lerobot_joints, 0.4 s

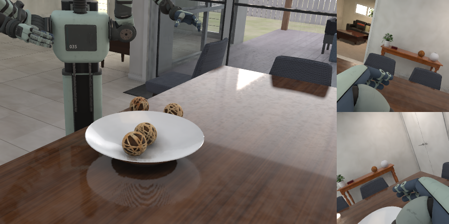R joints 140 39 25 93 -28 -18 21, 587 -102 406, -5 96 -29, 100 7 6, 81, tips 13 -10 103, 18 89 104, 3 90 105, -11 90 102. L joints 164 -8 -94 143 -73 12 38, 351 451 418, 89 -21 -40, -24 -97 -4, 81, tips 13 10 103, 18 -89 104, 3 -89 105, -11 -90 102. Torso joints 675. Camera 1929 -2 669, -90 22 -37, 22 97 5
{"right_j1.pos": 140.3, "right_j2.pos": 39.1, "right_j3.pos": 25.3, "right_j4.pos": 92.7, "right_j5.pos": -28.0, "right_j6.pos": -18.0, "right_j7.pos": 20.6, "right_grip.pos": 100, "right_thumb_x.pos": 12.5, "right_thumb_y.pos": -10.3, "right_thumb_z.pos": 103.3, "right_index_x.pos": 17.8, "right_index_y.pos": 89.0, "right_index_z.pos": 104.3, "right_middle_x.pos": 3.3, "right_middle_y.pos": 89.6, "right_middle_z.pos": 105.3, "right_ring_x.pos": -10.6, "right_ring_y.pos": 89.9, "right_ring_z.pos": 102.2, "left_j1.pos": 163.9, "left_j2.pos": -8.3, "left_j3.pos": -94.1, "left_j4.pos": 143.0, "left_j5.pos": -72.9, "left_j6.pos": 12.1, "left_j7.pos": 37.9, "left_grip.pos": 100, "left_thumb_x.pos": 12.6, "left_thumb_y.pos": 10.3, "left_thumb_z.pos": 103.3, "left_index_x.pos": 17.8, "left_index_y.pos": -89.0, "left_index_z.pos": 104.3, "left_middle_x.pos": 3.3, "left_middle_y.pos": -89.5, "left_middle_z.pos": 105.3, "left_ring_x.pos": -10.6, "left_ring_y.pos": -90.1, "left_ring_z.pos": 102.1, "t1.pos": 675.2}

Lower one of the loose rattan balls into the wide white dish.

{"right_j1.pos": 140.5, "right_j2.pos": 39.3, "right_j3.pos": 25.2, "right_j4.pos": 92.9, "right_j5.pos": -28.0, "right_j6.pos": -18.1, "right_j7.pos": 20.5, "right_grip.pos": 100, "right_thumb_x.pos": 12.5, "right_thumb_y.pos": -10.3, "right_thumb_z.pos": 103.3, "right_index_x.pos": 17.8, "right_index_y.pos": 89.0, "right_index_z.pos": 104.3, "right_middle_x.pos": 3.3, "right_middle_y.pos": 89.6, "right_middle_z.pos": 105.3, "right_ring_x.pos": -10.6, "right_ring_y.pos": 89.9, "right_ring_z.pos": 102.2, "left_j1.pos": 152.2, "left_j2.pos": 1.9, "left_j3.pos": -81.9, "left_j4.pos": 141.8, "left_j5.pos": -72.6, "left_j6.pos": 25.7, "left_j7.pos": 24.0, "left_grip.pos": 100, "left_thumb_x.pos": 12.6, "left_thumb_y.pos": 10.3, "left_thumb_z.pos": 103.3, "left_index_x.pos": 17.8, "left_index_y.pos": -89.0, "left_index_z.pos": 104.3, "left_middle_x.pos": 3.3, "left_middle_y.pos": -89.5, "left_middle_z.pos": 105.3, "left_ring_x.pos": -10.6, "left_ring_y.pos": -90.1, "left_ring_z.pos": 102.1, "t1.pos": 675.5}
